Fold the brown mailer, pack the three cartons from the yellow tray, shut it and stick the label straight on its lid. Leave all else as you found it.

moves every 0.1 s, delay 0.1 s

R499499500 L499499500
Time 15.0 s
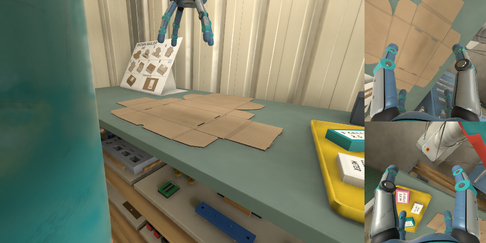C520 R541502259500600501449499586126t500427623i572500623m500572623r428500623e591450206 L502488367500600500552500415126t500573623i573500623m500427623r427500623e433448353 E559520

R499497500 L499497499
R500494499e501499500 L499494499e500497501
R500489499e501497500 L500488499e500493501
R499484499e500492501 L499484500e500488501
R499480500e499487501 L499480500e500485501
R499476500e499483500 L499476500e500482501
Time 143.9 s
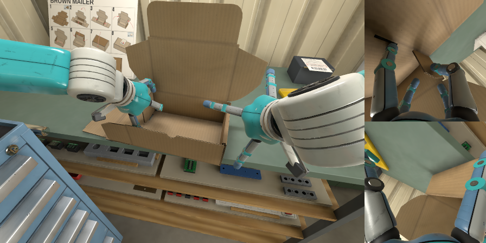C542 R537561321507565575406479527126t500395599i603500601m500604601r396500600e596491279 L473573347521575563405500532036t500523622i573500623m500473624r452500623e398510291 E509542

Li511500494
Li512500493
Rt500504505i498500502m500497503r503500503 Li513500493
Rt500513513i488500511m500488512r513500512
Rt500524520i480500517m500477519r523500519 Li509500496
Rt500523516i476500516m500474517r525500516 Li507500497
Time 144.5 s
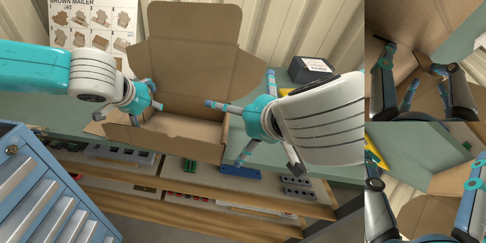C542 R537561321508565575406479528126t500408612i591500613m500592612r409500613e596491279 L473573347521574563405500532036t500523622i575500622m500473624r452500623e398510291 E509542

Rt500520511i484500509m500481511r517500509 Li505500499
Rr509500504 Li503500499
Ri495500502m500496501r503500501
Rt500502501 Li506500497
R499499500499500500500t500504501i494500501m500495500r505500500 L500506501
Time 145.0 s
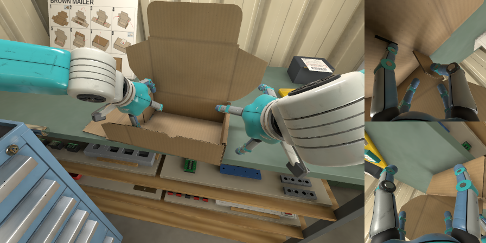C542 R537561321508565575406479528126t500427623i574500622m500573623r426500623e596491279 L473573347521575563405500532036t500523622i573500623m500473624r452500623e398510291 E509542

R497499500497503501500t500512500i487500500m500488500r513500500 L499501500
R495498500496505503500t500512500m500488500r512500500 L499494499i507500497
R495497499495507504500t500509500i489500500m500489500r511500500 L499488498i508500496
R495497497494507504500t500506500i489500500m500489500r511500500 L499484497t500501500i503500499
R495497497494507505500t500505500i488500500m500489500r511500500 L498483497t500503501i498500501m500499500
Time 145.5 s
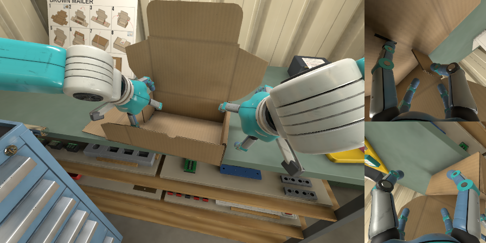C542 R535561320511572569411477538101t500442623i557500623m500556623r443500623e594491279 L472569346521574564405500531036t500523622i580500620m500473624r452500623e396509291 E509542

R495498498495507504500t500505500i489500500m500489500r511500500 L498483497t500504501i496500502
R494498499495507504500t500506500i489500500m500489500r511500500 L498483497i496500502m500499499
R494498499494507504500t500507500i488500500m500489500r512500500 L498484496t500502500
R494498498494507504500t500509500i488500500m500488500r512500500 L497484496t500502500
R495497498495507504500t500509500i488500500m500488500r512500500 L497484495i499500500m500499500
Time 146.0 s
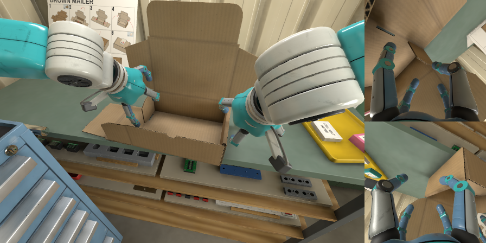C542 R533561320513579560417475551078t500450623i542500623m500542624r458500623e592492279 L472562344521573565405500531041t500527623i576500622m500473623r452500623e393505291 E509542

R495497498495507505500t500509500i493500500m500493500r507500500 L496484496
R495498498494507504500t500511500i494500500m500494500r506500500 L495484497
R494498498494506504500t500512500i496500500m500496500r504500500 L494484497
R494497498495506504500t500502500i494500499m500494499r506500499 L493485497
R495497498495507504500t500507498i487500496m500487496r513500496 L492486497
